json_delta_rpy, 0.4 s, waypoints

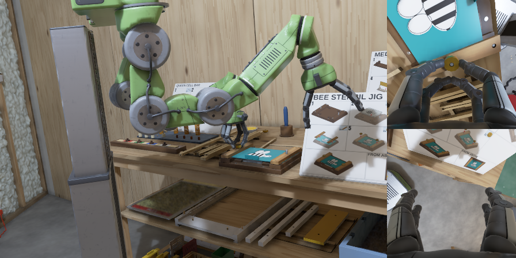R 580 -197 246, 34 0 -94, 83 -47 30, 126, tips 18 -74 147, 18 74 147, -18 74 147, -18 -74 147. L 422 304 63, -1 0 -100, -95 -31 1, 22, tips 19 19 146, 18 -19 146, -18 -6 141, -18 5 141. Base. Camera 33 -1184 461, 14 97 -20, 98 -17 -10

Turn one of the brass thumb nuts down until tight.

{"right": {"position": {"x": -0.1, "y": -0.1, "z": -0.1}, "thumb": {"thumb_x": 0.0, "thumb_y": 0.1, "thumb_z": 0.0}, "index": {"index_x": 0.0, "index_y": -0.1, "index_z": 0.1}, "middle": {"middle_x": 0.0, "middle_y": -0.1, "middle_z": 0.1}, "ring": {"ring_x": 0.0, "ring_y": 0.2, "ring_z": 0.1}}, "left": {"position": {"x": 14.2, "y": -1.9, "z": 0.6}, "rotation": {"roll": 0.2, "pitch": -0.2, "yaw": -52.5}, "grip": 0.06, "thumb": {"thumb_x": -0.8, "thumb_y": -12.5, "thumb_z": -4.0}, "index": {"index_x": 0.0, "index_y": 19.6, "index_z": -7.2}, "middle": {"middle_x": 0.0, "middle_y": 4.2, "middle_z": -1.7}, "ring": {"ring_x": 0.0, "ring_y": -3.8, "ring_z": -1.3}}, "base": {"forward": -0.1, "left": 0.0, "turn_left": 0.0}}
